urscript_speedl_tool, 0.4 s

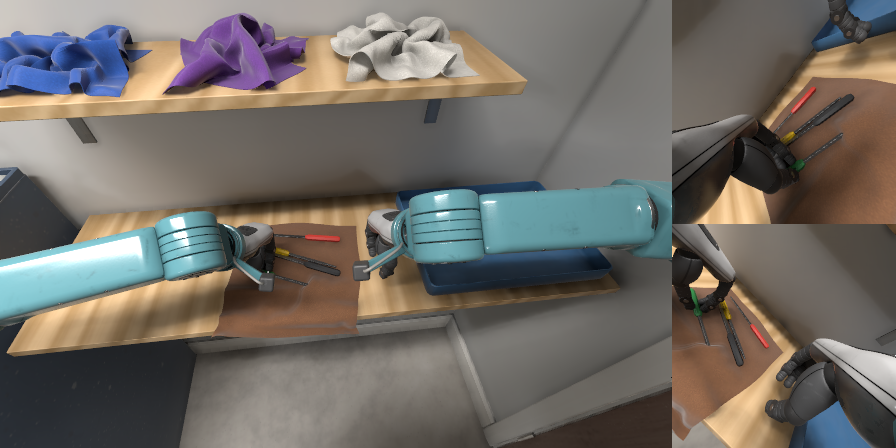R 75 423 303, 0 100 0, -19 0 98, 30, tips 15 24 124, 21 69 125, 4 70 125. L -133 472 320, -1 100 1, -19 0 -98, 7, tips 15 -34 124, 21 -55 126, 4 -57 125. Base. Camera 491, 0 74 67, 100 0 0

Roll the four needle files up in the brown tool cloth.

speedl(in_tool([0.000, 0.000, 0.000, 0.00, 0.00, 0.00]), a=5) # right
rq_move(175) # right
set_thumb([0.000, 0.000, 0.000]) # right
set_index([0.000, 0.000, 0.000]) # right
set_middle([0.000, 0.000, 0.000]) # right
speedl(in_tool([-0.043, -0.002, 0.000, 0.00, 0.00, 0.00]), a=5) # left
rq_move(255) # left
set_thumb([0.000, 0.000, 0.000]) # left
set_index([0.000, 0.000, 0.000]) # left
set_middle([0.000, 0.000, 0.000]) # left
set_base([0.000, 0.000, 0.000])
